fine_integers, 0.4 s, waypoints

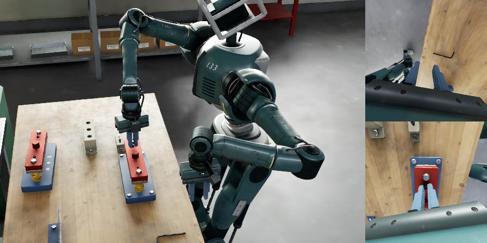R 409 52 120, 0 0 -100, -99 -14 0, 9. L 296 429 168, -1 -1 -100, 99 -11 0, 32. Base. Camera 703 1416 1154, -28 -78 -56, -95 32 2
40861,5217,11972,23639,-20606,-11,883,29640,42897,16758,23343,20989,-142,3164,0,0,0

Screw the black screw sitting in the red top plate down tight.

40812,5119,11981,22396,-21890,36,0,29639,42867,16782,23342,20990,-135,3164,-2,-6,-1
